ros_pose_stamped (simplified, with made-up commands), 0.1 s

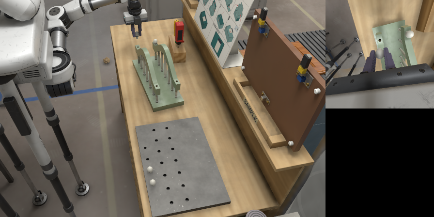R 606 388 222, 1 0 -100, 99 11 1, 21. Camera 448 -966 1079, 15 68 -72, 98 -21 0
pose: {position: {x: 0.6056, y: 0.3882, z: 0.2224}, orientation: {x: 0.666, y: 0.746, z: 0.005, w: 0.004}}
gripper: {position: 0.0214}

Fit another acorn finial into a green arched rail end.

pose: {position: {x: 0.6073, y: 0.3959, z: 0.1864}, orientation: {x: 0.666, y: 0.746, z: 0.008, w: 0.003}}
gripper: {position: 0.0004}
